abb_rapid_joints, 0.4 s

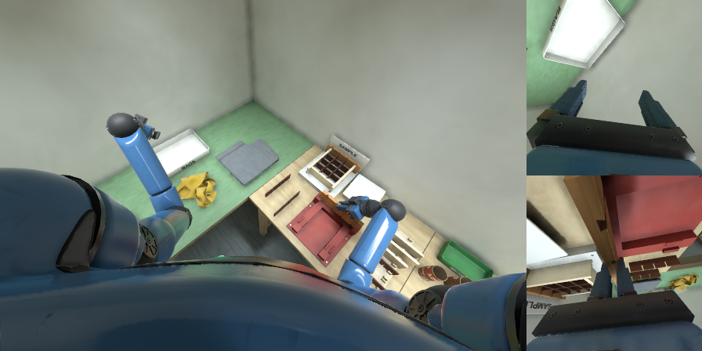R joints 27 -2 108 32 -98 -73, 453 -276 111, 33 42 -84, -79 61 0, 14. L joints 40 23 114 0 -89 -48, 530 589 350, 57 48 -67, -5 83 55, 94. Torso joints 818. Base. Camera 98 13 861, 51 10 -85, 19 -98 0
T_ROB_R: MoveAbsJ [27.4,-2.5,108.1,32.2,-97.7,-73.3], vmax, fine, tool0;
T_ROB_R: g_MoveTo 14.3;
T_ROB_L: MoveAbsJ [39.6,22.7,114.1,-0.1,-88.7,-47.8], vmax, fine, tool0;
T_ROB_L: g_MoveTo 94.0;
Set_torso [817.9];
Set_base [0.0,0.0,0.0];

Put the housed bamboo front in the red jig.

T_ROB_R: MoveAbsJ [27.1,-2.5,106.3,31.9,-96.4,-73.9], vmax, fine, tool0;
T_ROB_R: g_MoveTo 0.0;
